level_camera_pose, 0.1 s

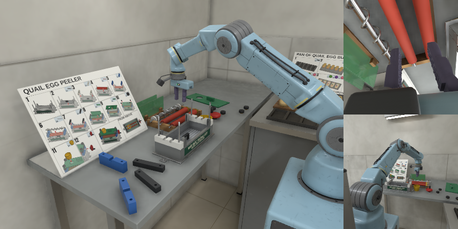R 25 358 1080, 0 100 0, 73 0 -69, 34. Base. Camera 474, 0 38 93, 100 0 0
R506589520500600500573500431034 B500500500

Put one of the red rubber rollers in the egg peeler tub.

R506595520500600501581501441034
